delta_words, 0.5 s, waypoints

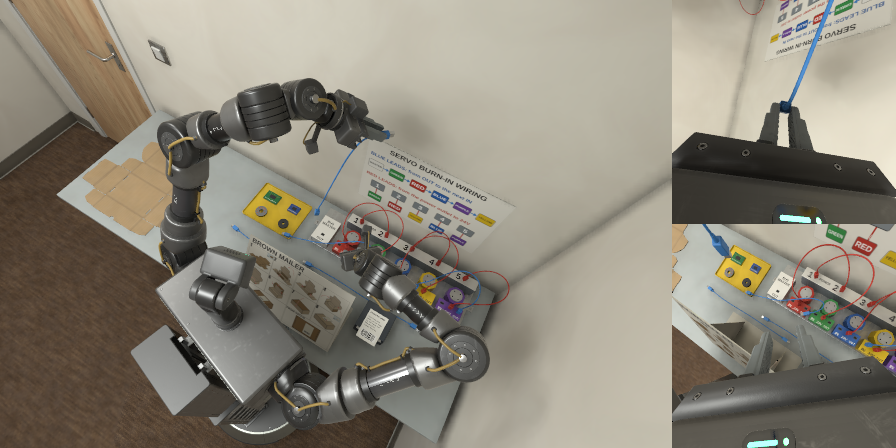R 118 1020 458, -14 82 56, 97 0 24, 34. L 133 599 558, 80 57 20, -24 -1 97, 14. Base. Camera 1404, 6 88 48, 100 -6 0

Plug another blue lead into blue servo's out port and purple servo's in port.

R right 0 L right 20 near 12 tipaway 0 close 14 B500500500
